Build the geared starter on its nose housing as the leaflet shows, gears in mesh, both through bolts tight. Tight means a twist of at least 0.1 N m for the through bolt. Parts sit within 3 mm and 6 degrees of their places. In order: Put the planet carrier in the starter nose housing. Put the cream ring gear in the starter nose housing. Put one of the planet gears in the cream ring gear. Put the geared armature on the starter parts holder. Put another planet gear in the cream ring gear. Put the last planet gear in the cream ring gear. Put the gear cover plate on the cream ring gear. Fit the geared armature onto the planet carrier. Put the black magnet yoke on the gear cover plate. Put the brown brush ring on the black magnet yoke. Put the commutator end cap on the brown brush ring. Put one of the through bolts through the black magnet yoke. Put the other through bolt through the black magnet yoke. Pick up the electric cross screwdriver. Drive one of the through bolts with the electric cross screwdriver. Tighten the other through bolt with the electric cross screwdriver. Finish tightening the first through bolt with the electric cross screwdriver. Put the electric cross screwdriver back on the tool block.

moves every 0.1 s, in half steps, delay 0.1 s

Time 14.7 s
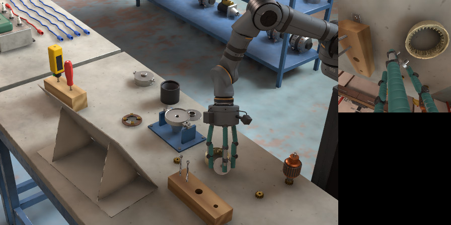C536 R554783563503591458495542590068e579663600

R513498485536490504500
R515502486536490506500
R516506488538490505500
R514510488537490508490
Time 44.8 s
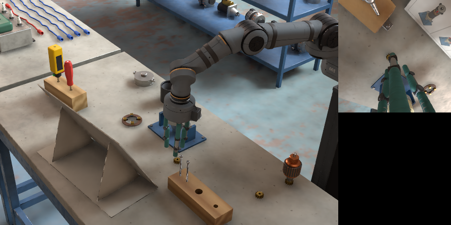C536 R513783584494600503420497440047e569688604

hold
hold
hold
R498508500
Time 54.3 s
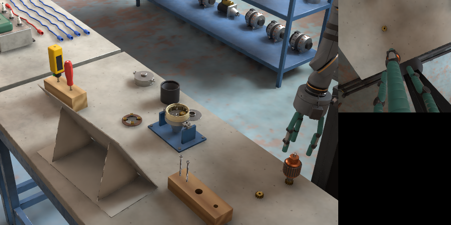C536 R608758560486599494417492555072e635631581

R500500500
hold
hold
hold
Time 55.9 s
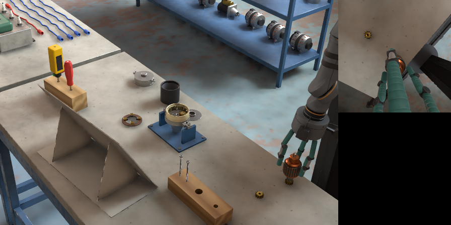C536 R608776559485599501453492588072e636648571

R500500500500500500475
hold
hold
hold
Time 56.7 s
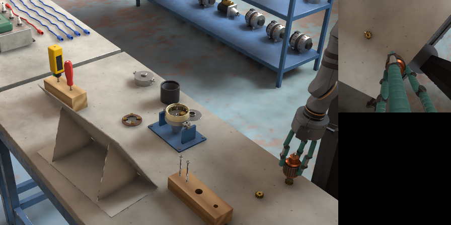C536 R608776559485599501453492588056e636648571

R500498500
R500486500
R500472500
R493468498498496500500
R485474496498492500500
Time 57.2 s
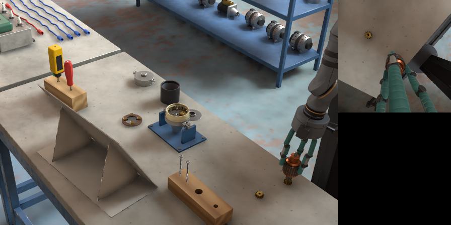C536 R608773559485599501452492587055e635644572

R455476486500486500500
R424466475500480500500
R404468470500476498500
R402476470498476499500
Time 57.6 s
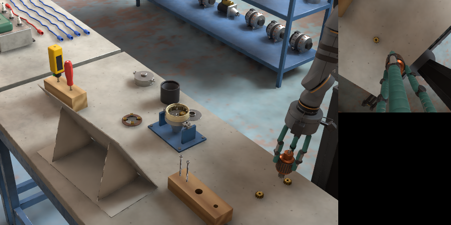C536 R597768555486599501442491581055e624641573

R404478470496476501490
R406478467497476503500
R403478466499476502500
R402480468499476502500
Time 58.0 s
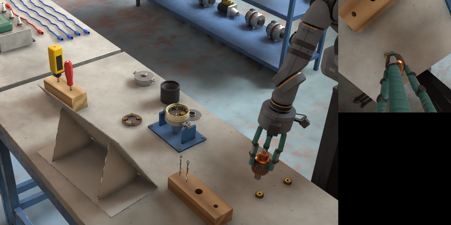C536 R576764548487599498428492569055e611646575

R402482470497476503500
R404482468497476503500
R406482467497478503500
R404482468497476505500
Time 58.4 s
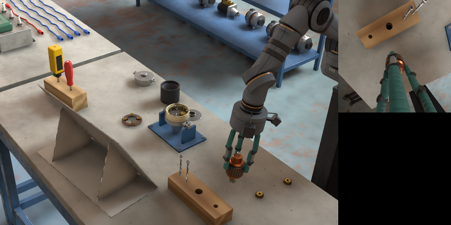C536 R555762542489599496417493555055e598656576

R406484469497476505500
R415488471495478505500
R433494477495478505500
R457502484497478505500
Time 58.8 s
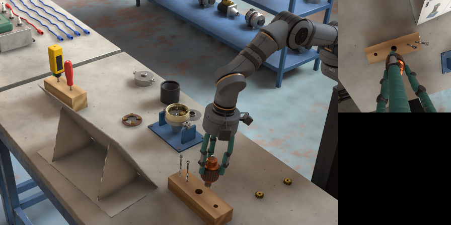C536 R536761536489599493409493540055e588672576

R477498489497486505500
hold
hold
hold
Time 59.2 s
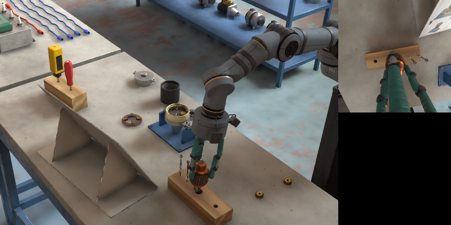C536 R532763534488599491406492532055e586676576

R500492502500500500500
hold
R498496499502498500500
R496504499508498498500
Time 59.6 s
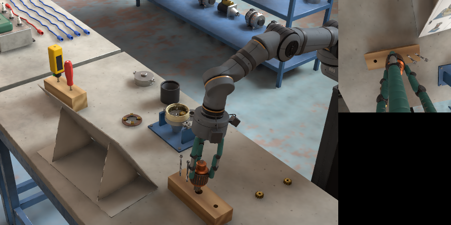C536 R532762534489599491406492532055e586678576

R500512502510500498500
R502518501504502499500
R502514500
R502508501e503534495
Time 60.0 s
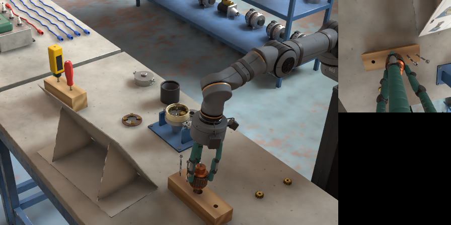C536 R532766534490599496405491531055e585688574

Re501532496
Re501532496
Re501532496
Re501534496
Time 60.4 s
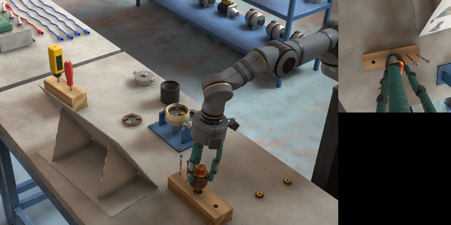C536 R532766534489599496406491531055e585688574

Re501532496
R500506500
R500498500
R502488501
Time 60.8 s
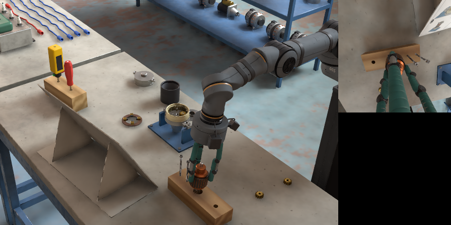C536 R532766534489599496406491531055e585689574

R507486502
R511484503500500500500e510468491
R511486503e510484489
R506494501e503494495
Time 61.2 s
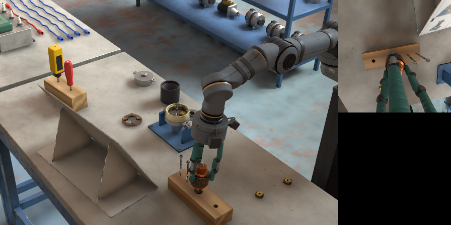C536 R533765535491599496405492531055e586685574

R500500500e499498496
R499502502e497502497
R500498502e498500499
hold
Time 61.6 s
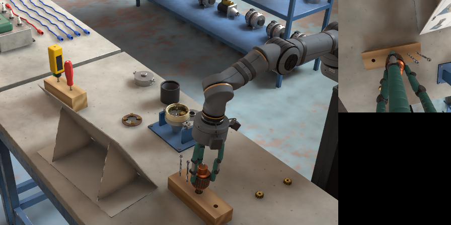C536 R533766535491600497405492531055e587685573

hold
hold
hold
hold
R502492501
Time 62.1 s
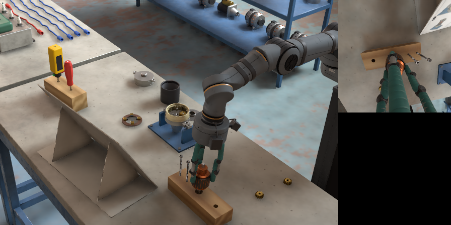C536 R533766535491599497405492531055e587685573

hold
hold
R500490502
hold
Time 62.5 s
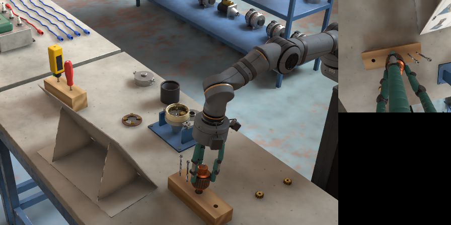C536 R533766535490599496405492531055e587684573

hold
R502500501
R502514501
R502522501
R500522500
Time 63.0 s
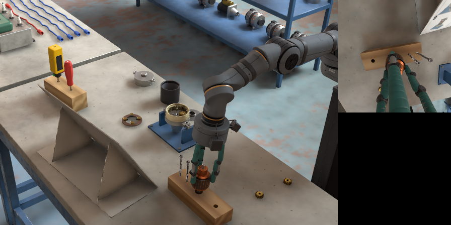C536 R533769535490599496405492531055e587686573

R500512500
R500500502
hold
hold
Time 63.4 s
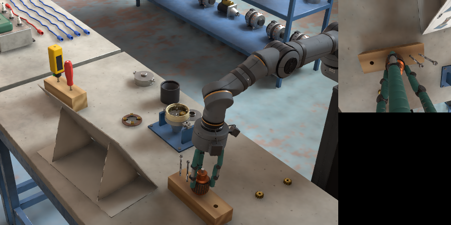C536 R533772535490599496405492531055e586688573

R500506500502500500513
hold
R500506502500500500500
R502502500
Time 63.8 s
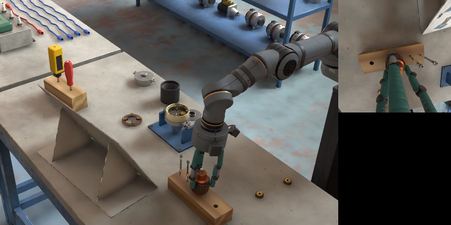C536 R533773535491600497405492531063e586690573

hold
hold
R498498500
R498484500
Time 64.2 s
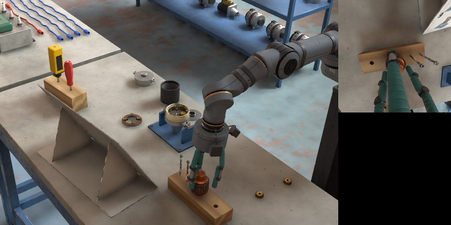C536 R534773535491599497405492531068e586689573

R500466500
R502458500
R502462500
R500478502
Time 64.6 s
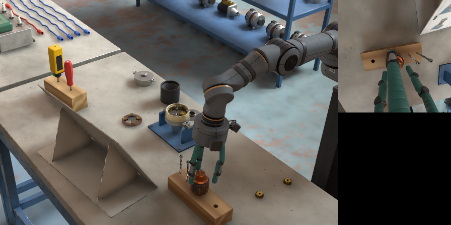C536 R533766535490599496405492531068e587684573

hold
hold
R502500500
hold
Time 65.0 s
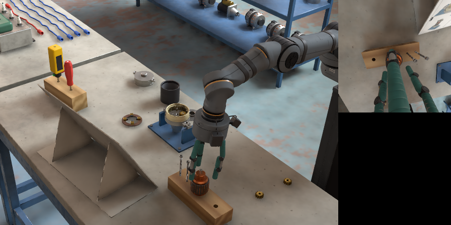C536 R533764535491599496405492531068e587684574

hold
hold
hold
R500502498
hold
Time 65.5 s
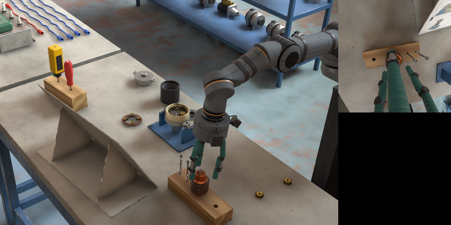C536 R534764535491600497405492531068e587684573

hold
R498500500
hold
R498500500500500500478
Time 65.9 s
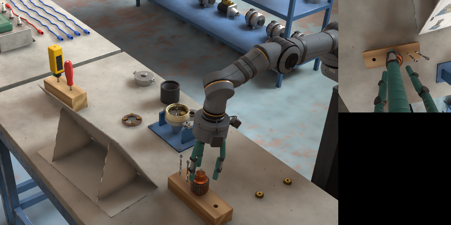C536 R533764535491599497405492531068e587685573

R500484500500494500500
R504460501500486500500
R524458505502482500500
R549474509503484497500e541422490
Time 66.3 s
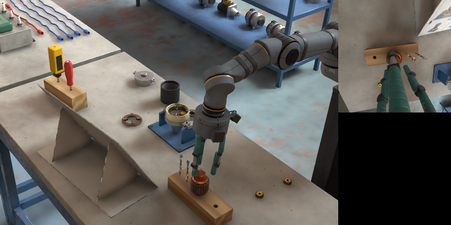C536 R534759535491599496403492525048e587681574

R566488511503486495500e551426488
R581506511503484497500e553428491
R593524519505480497500e554434493
R598538522505480495500
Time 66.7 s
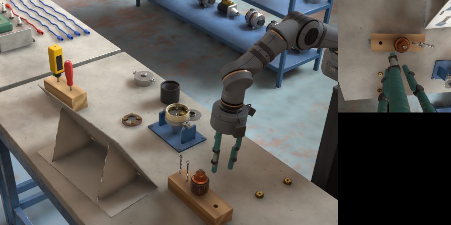C536 R549758537493600497401493512046e597664572

R597546520503480495500
R597552518503478495500
R593554517505478495500
R584560517505480495500
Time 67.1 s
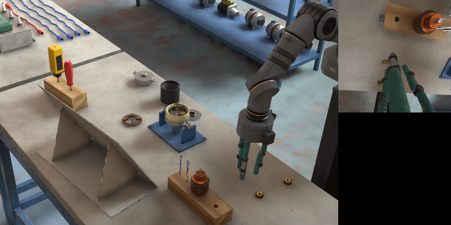C536 R573770542496600498400496493046e609655570

R574564515503480495500
R554560510503478495500
R528550506503480495500
R511530502501486498500
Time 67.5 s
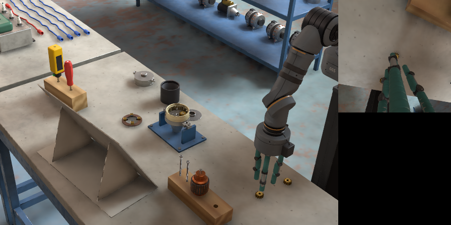C536 R584782544499600500402499479046e610658566

R502510501
R502500501
hold
hold
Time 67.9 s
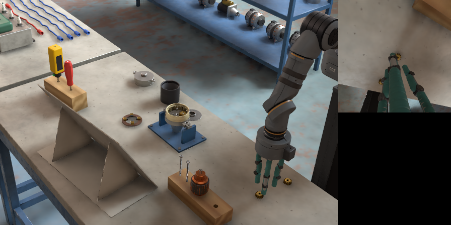C536 R585784544500600500403500475046e609661565

R498506500
R498514500
R498522500
R498526500
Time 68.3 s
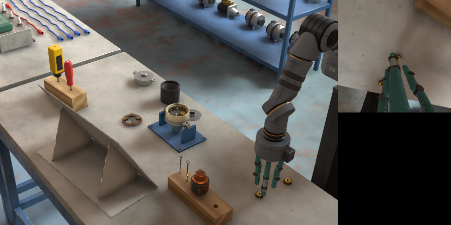C536 R585787544500600500403500475046e608663565

R500526500
R500522500
R500514500
hold
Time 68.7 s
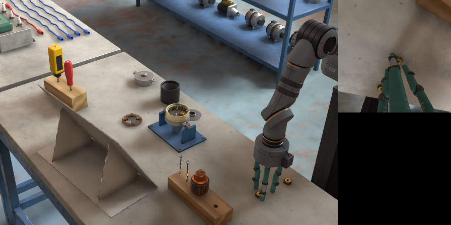C536 R585792544500600500403500476046e607666564

hold
hold
R500500500500500500479
hold
hold
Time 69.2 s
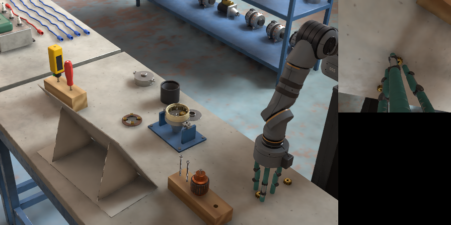C536 R584792544500600500403500476043e607667564

hold
hold
hold
hold
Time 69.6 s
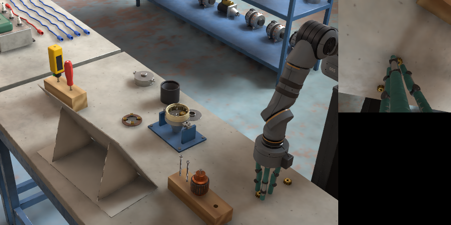C536 R584792544500600500403500476031e607667564

hold
R500500500500500500504
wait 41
R500496500
R500484500
R497474503
R489476513500498500500
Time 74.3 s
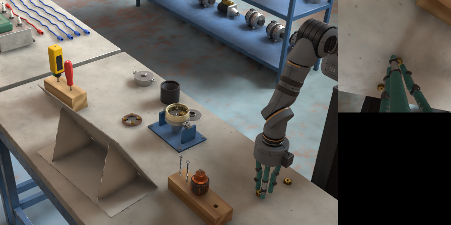C536 R584789544500600500403500475031e608664564

R476480528500494500500
R456472550500492498500
R442462565500492498500
R435460573500494500500
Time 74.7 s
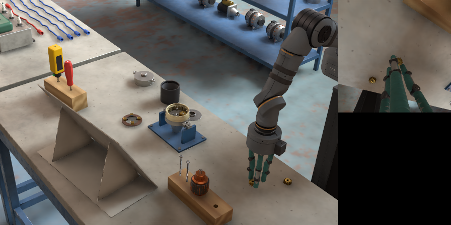C536 R575782554500600499404500470031e602659573

R433462574502492500500
R433464574502492500500
R433466574502492500500
R432468576500492500500
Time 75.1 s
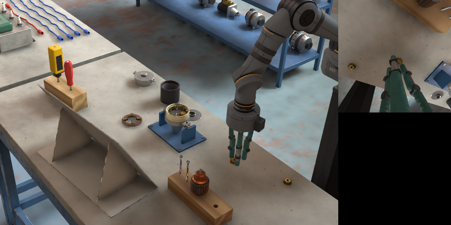C536 R561774571500600500406500465031e594654587

R432468576500492502500
R432470576500492502500
R430470577500492500500e472502556
R430472575500492500500
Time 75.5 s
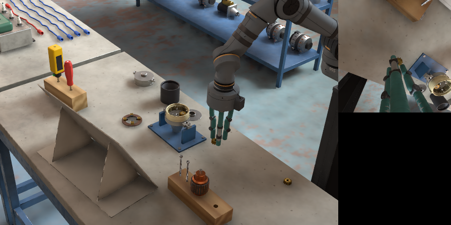C536 R545767588500600500409500459031e587653600

R431474574500492500500
R430474577500492502500
R429474579500494502500
R430476578500494502500
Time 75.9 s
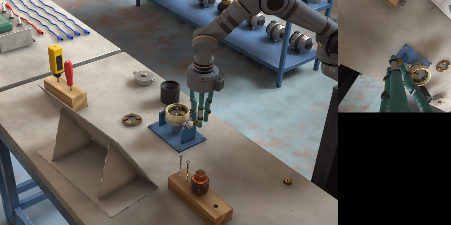C536 R532762602500600500411500454031e581655609

R432482576500492500500
R431492574500492500500
R440504566500492502500
R463522542499492502500
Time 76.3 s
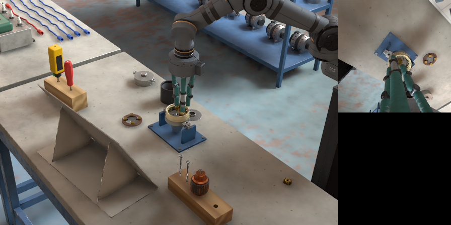C536 R516759621501600501414501448030e571664624

R483530516499492502500
R494518501
hold
R500500500
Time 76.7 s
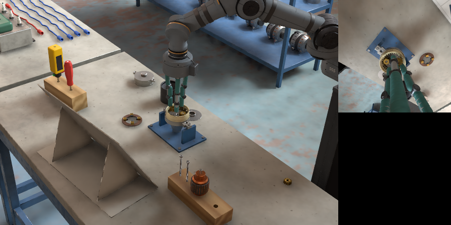C536 R514763623500600500416500445030e569667626

hold
hold
hold
hold
R500510498502508501500
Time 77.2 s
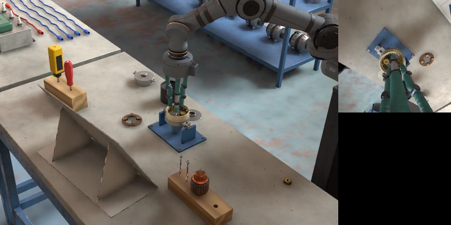C536 R514764623500600500416500445030e569667626

R499518496502514501500
R501522496500510500500
R500518500
R499510502
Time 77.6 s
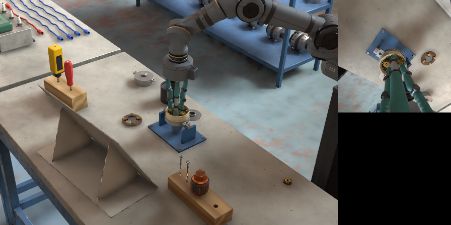C536 R514767622499600501413500451030e568669625

hold
hold
R500500500502500500510
R500500500502500500503
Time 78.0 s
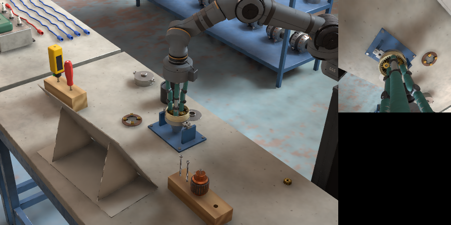C536 R514768622499600500413500451031e568669625

R500492500
R500478498
R500476500
R500486500
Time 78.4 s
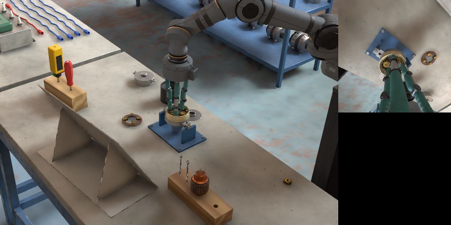C536 R514765622499600501413500451034e569668625

hold
hold
hold
R516488490498502500513
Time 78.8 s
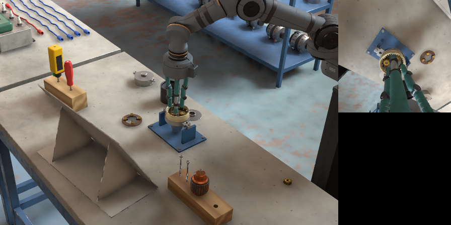C536 R514764622499600501413500451034e569667625

R535478475498504500500
R561484456500504500500
R581500441502504500500
R588510438502504500500
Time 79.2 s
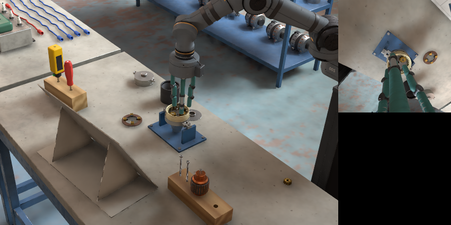C536 R523761616499600500412499453047e577656618

R588514438500504498500
R588516440500504498500e547478448
R590518437501504498500
R589518435501504498500
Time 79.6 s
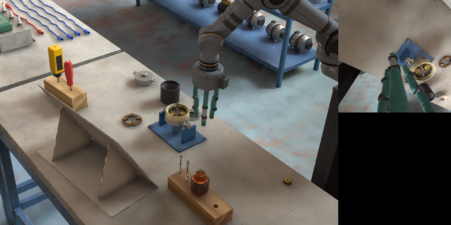C536 R543765602499600500410499456047e588650607

R588520438500504498500
R586520440500504498500
R586520440
R588522438500504498500
